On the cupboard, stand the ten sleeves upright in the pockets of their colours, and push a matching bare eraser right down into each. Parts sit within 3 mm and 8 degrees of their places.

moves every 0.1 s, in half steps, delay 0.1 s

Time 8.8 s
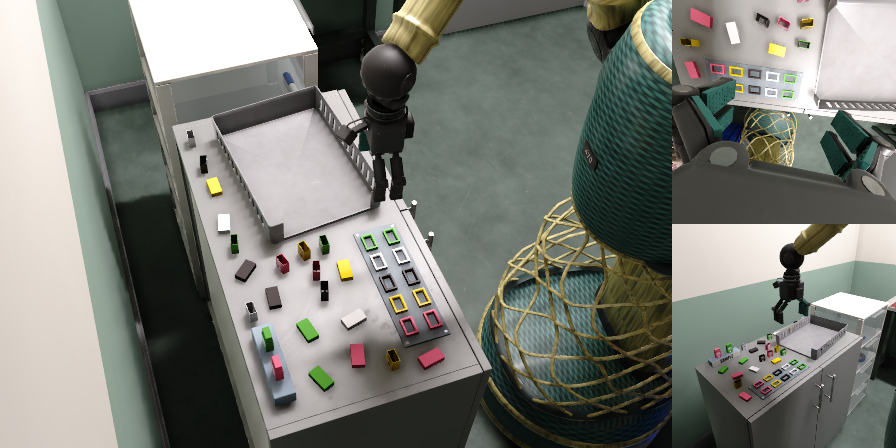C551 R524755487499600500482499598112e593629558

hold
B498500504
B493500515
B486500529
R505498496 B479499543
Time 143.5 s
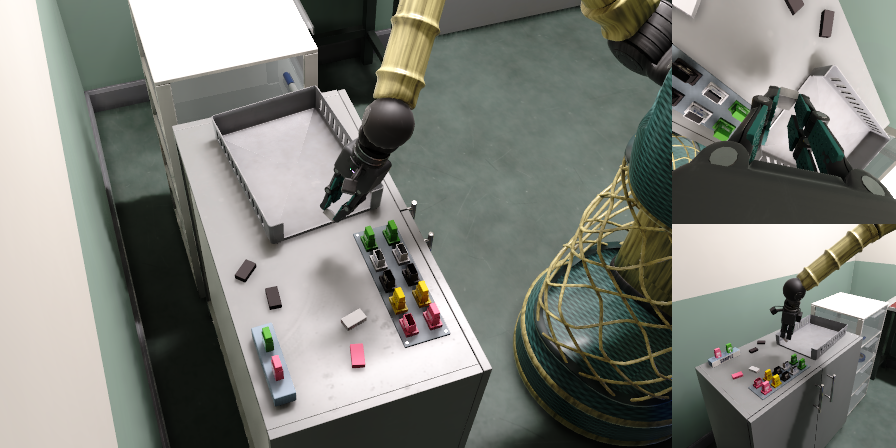C551 R508780491464593501431473568023e565659580

R574518490470522518500e536462488
R572518489472522519500e503500515
R572520489472522519500e466540546
R574526490469522520500e438576560
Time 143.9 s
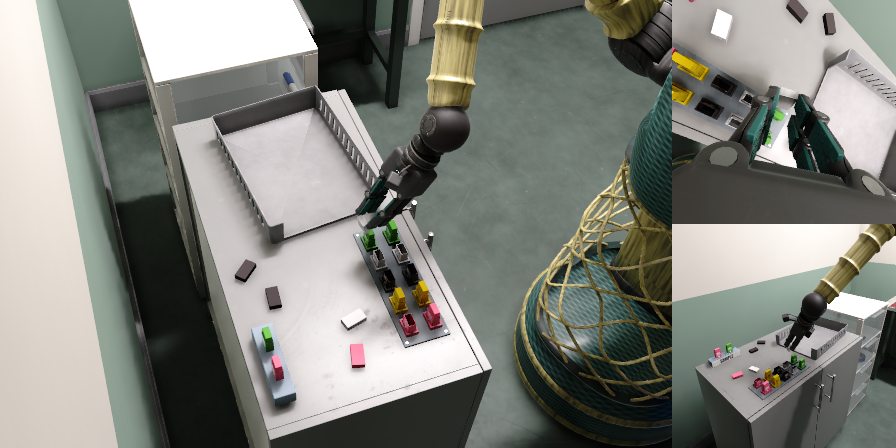C551 R525784488449585487448481583023e571652580

R582526487464526521500e424598548
R577522484465524522500e436582513
R555518486474516518500
R532516490485510510500
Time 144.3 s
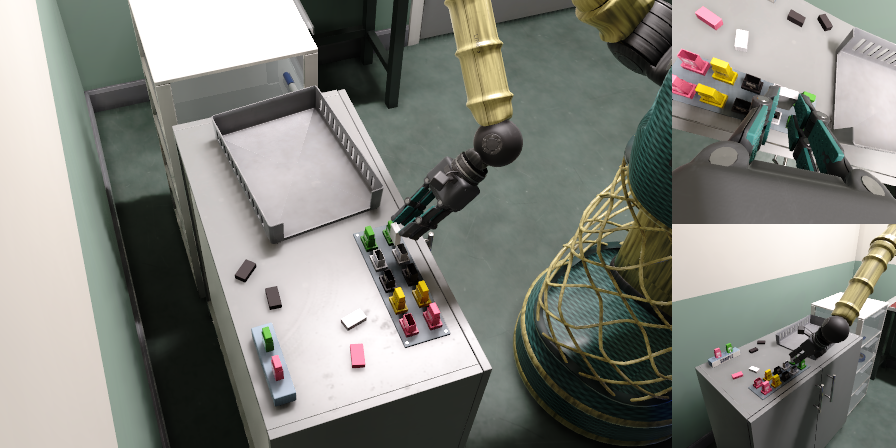C551 R541790486434572477464497593023e557669588

R513512498
R502508501
hold
hold
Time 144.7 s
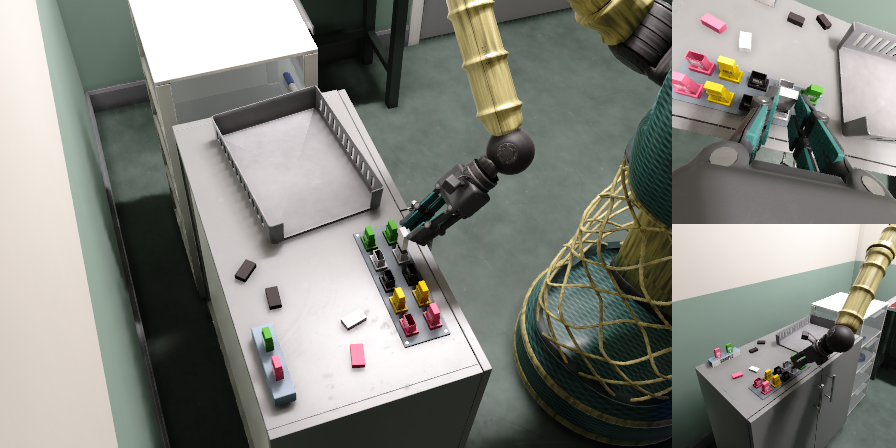C551 R544792485432569476467500594023e554673585

hold
R502506501498500499500
R502514501496500498500
R500514500
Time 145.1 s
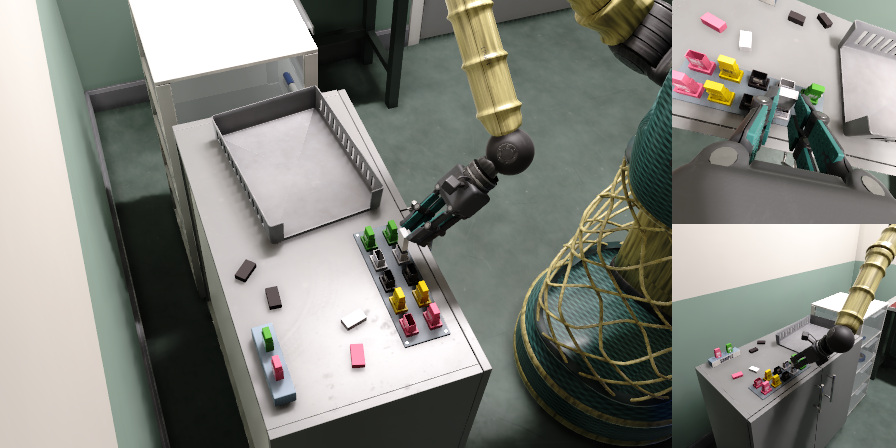C551 R544793485432569476467501594023e554673585

R500512500
R500512500
R500512500
R500510500
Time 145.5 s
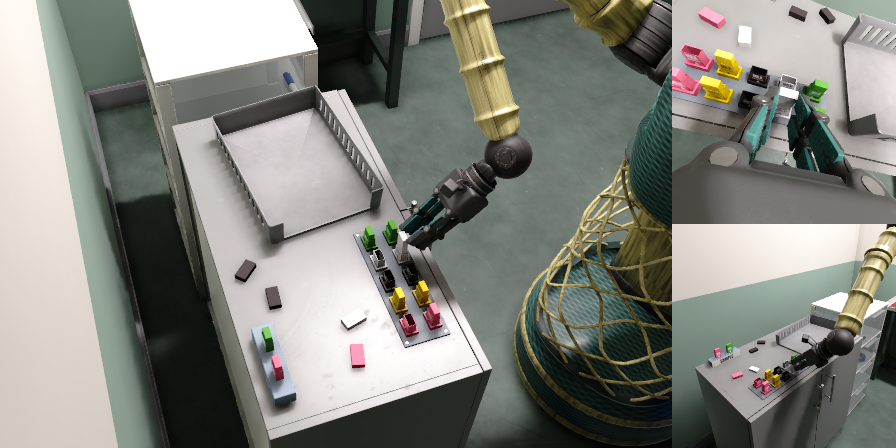C551 R543795485432569475467502594023e552676584

hold
hold
R500514500
R500526500
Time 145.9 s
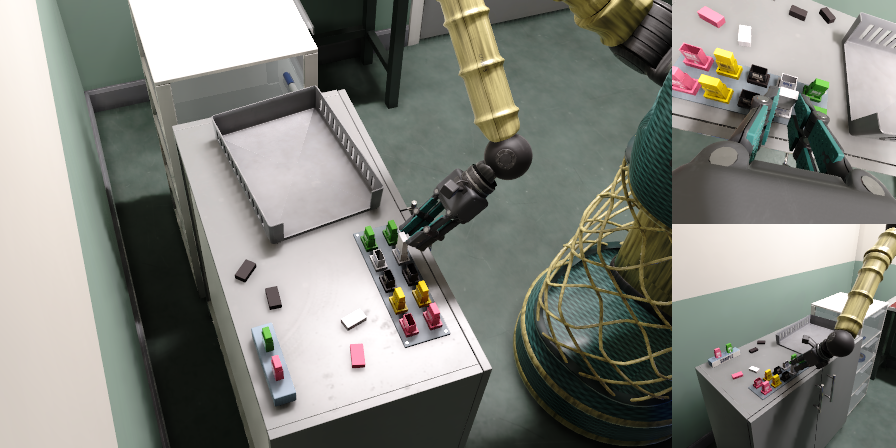C551 R544796485432569475467502594023e552676584

R500536500
R500542500
R498532499
R498520499
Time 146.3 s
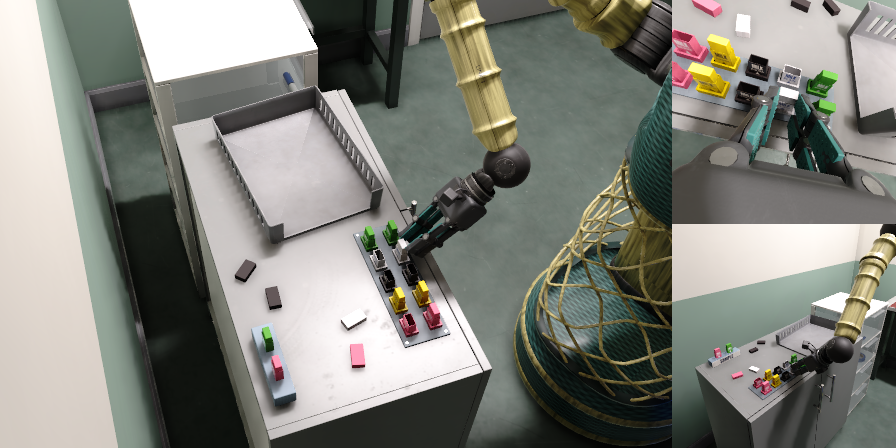C551 R544802485431568475467502594023e549680581

R500514500
hold
hold
R500504500
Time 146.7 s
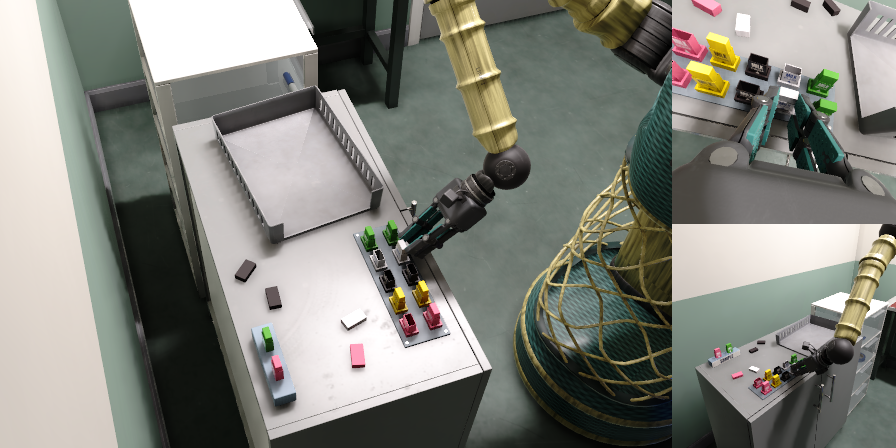C551 R544802485431567475467502594023e549681580

R500496500501500494513
hold
R500496500
hold
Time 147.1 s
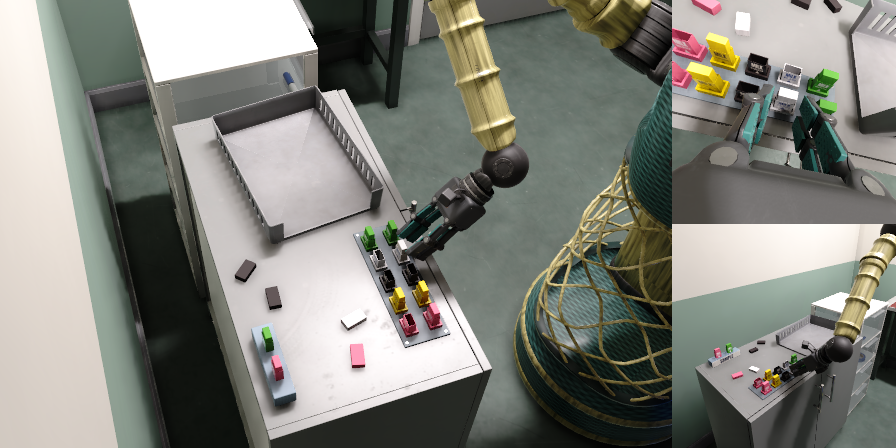C551 R543802485432569475467502594036e550680581

hold
hold
R500470496
R494440490
R483432473502494501500
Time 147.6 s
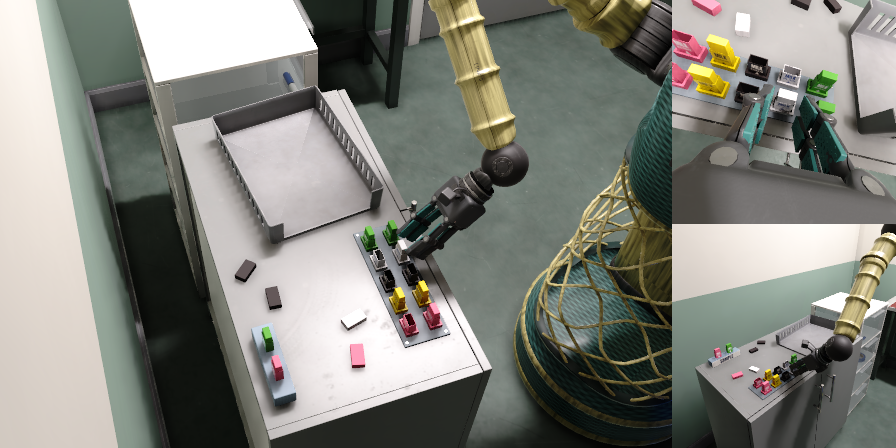C551 R543799485433569475467502594036e551678583

R466446452502490501500
R449470434500486500500
R440488422500484500500
R437504419502482501500
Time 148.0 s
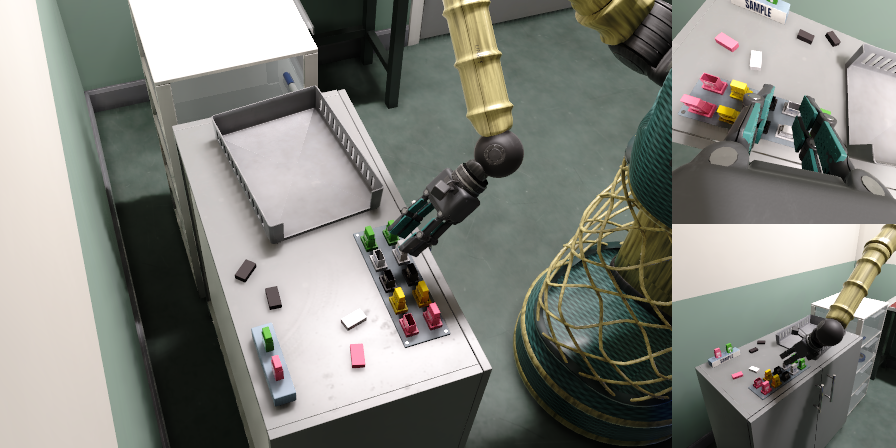C551 R536788475434570471461501592036e555671583

R438514417502482501500
R441524420499482502500
R446528428499484502500
R459528446500488500500
